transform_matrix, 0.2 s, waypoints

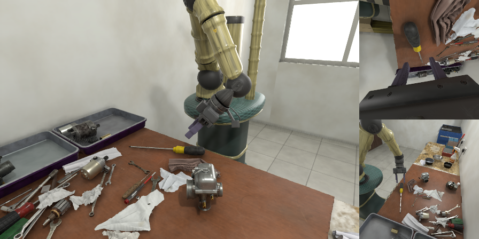R 381 114 94, 31 -59 -75, 90 43 4, 52. Camera 924 500 437, -71 -57 -41, -61 79 -3
matrix: -0.294 0.903 0.313 0.381 0.689 0.427 -0.586 0.114 -0.663 0.043 -0.748 0.094; gripper: 0.052

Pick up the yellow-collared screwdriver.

matrix: -0.243 0.910 0.337 0.374 0.537 0.416 -0.734 0.134 -0.807 0.002 -0.590 0.086
